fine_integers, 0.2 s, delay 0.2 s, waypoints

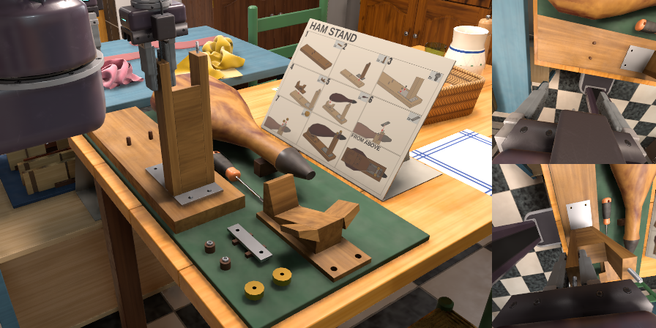R 292 38 1029, 2 0 -100, 100 -1 2, 22. L 260 333 1017, 0 0 -100, -1 -100 0, 94. Base. Camera -29 -690 1310, 49 72 -50, 82 -57 -1
29178,3821,102922,22204,22034,151,2238,25996,33265,101676,31397,-136,-37,9400,0,0,0

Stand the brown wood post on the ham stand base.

29203,3763,102920,22145,21960,282,0,25989,33240,101700,31416,-1,-14,9400,91,-36,12
